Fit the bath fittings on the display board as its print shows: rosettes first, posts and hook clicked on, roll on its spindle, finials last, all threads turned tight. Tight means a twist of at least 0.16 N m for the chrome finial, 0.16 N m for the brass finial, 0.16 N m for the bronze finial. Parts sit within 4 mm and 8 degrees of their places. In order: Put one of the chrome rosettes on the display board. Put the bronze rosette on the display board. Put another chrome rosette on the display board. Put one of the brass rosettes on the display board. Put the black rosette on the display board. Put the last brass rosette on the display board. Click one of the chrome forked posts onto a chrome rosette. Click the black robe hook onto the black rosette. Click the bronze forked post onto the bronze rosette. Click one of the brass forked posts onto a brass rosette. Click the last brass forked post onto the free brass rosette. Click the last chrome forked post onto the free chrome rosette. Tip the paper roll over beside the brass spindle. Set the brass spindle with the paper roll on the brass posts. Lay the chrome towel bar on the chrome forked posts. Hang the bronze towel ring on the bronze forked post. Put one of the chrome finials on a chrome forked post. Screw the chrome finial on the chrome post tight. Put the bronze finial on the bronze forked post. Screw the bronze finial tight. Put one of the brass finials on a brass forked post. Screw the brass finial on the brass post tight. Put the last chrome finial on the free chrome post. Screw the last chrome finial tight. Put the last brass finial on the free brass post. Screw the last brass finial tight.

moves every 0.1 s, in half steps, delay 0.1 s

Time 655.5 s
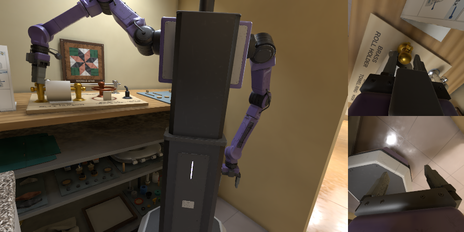C516 R594672483500600500599500490094e619537486 L345534462490599486418500558045e418436490

L504508503509526491500e491504493
L504508503509528491500e490510499
L503508505509528491500e492510499
L503508505509528491500e490514501
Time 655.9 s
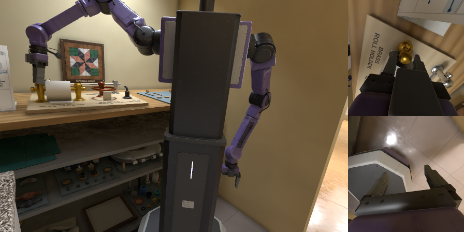C516 R594672483500600500599500490094e619537486 L345534462493599491426501567045e417436489

L503506505509530491500e490512499
L505510505509528491500
L505516505509526491500e487512492
L505526505507520493500e486516496
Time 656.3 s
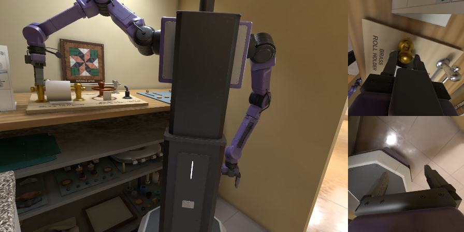C516 R594672483500600500599500490094e619537486 L346535463497600497437500578045e415438489

L504540503e483526504
L504548503e485526506
L505542505e491518507
L511528508e497506506
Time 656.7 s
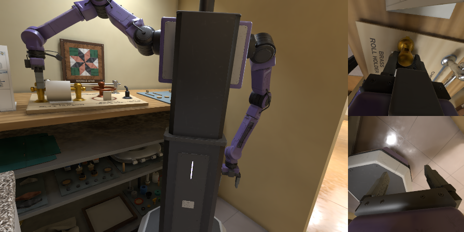C516 R594672483500600500599500490094e619537486 L346541464500600500444500583045e413442489

L515514508e505496507
L517506509e509492507
Le507494505
L502500502
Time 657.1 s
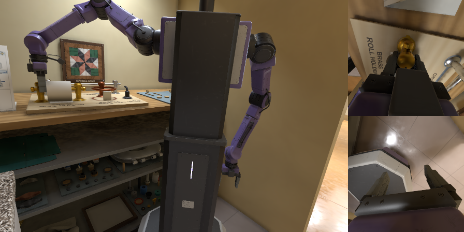C516 R594672483500600500599500490094e619537486 L348544465500600500444500583045e413442490

L489492492
L480482487
L480470485500498500500
L485466490500494500497
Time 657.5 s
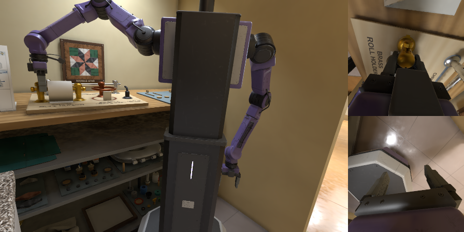C516 R594672483500600500599500490094e619537486 L347542464500600500444500583045e413442489

L493472495500486500500
L498484498500478500500
L498494500500472500500
L500498500500470500500
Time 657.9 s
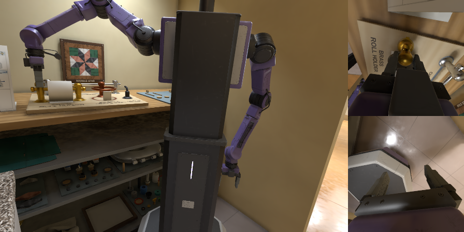C516 R594672483500600500599500490094e619537486 L346538463500600500439500579042e413441489

L500498500500468500500
L500498500500468500500
L500498500500468500500
L500500500500470500500
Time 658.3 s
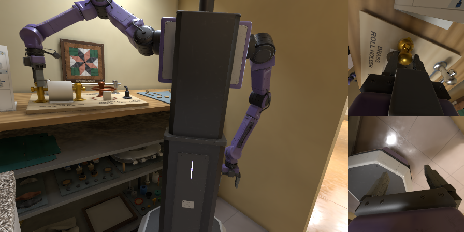C516 R594672483500600500599500490094e619537486 L346537463500600500425500566042e414441490

L500500500500470500500
L500500500500470500500
L500500500502468500500
L500498500502470500500
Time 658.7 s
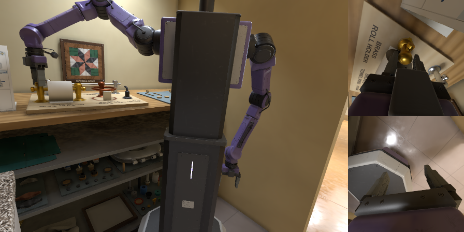C516 R594672483500600500599500490094e619537486 L345537463500600500415500553042e414442491

L502500500500474500500
L502500500500480500500
L500500500500486500500
L500500500500490500500
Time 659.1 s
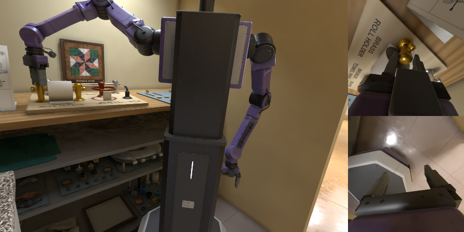C516 R594672483500600500599500490094e619537486 L346536463500600500409499541042e414442491

hold
hold
hold
L500504498500498500500
